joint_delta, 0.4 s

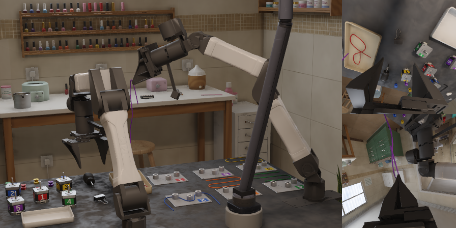R joints 47 31 36 45 90 0, 448 117 1148, 63 68 -38, -74 68 0, 0. L joints 1 27 72 83 89 2, 399 293 917, -3 -1 -100, -3 100 -1, 75. Camera -1192 821 1405, 87 -44 -20, -45 -89 -2

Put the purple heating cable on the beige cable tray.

R507528496539506508501
